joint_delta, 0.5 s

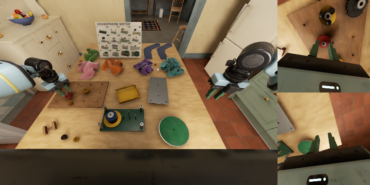R joints 119 69 -94 114 92 -90 54, 442 -359 165, 0 0 -100, -16 -99 1, 28. L joints 103 59 -90 74 -93 79 -105, 549 476 54, 0 0 -100, 87 -50 0, 30. Torso joints 428. Base. Head 0 52. Camera 178 0 531, 62 0 -79, 0 -100 0

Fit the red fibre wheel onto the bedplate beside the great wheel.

L490495499492498490497494 B500500500
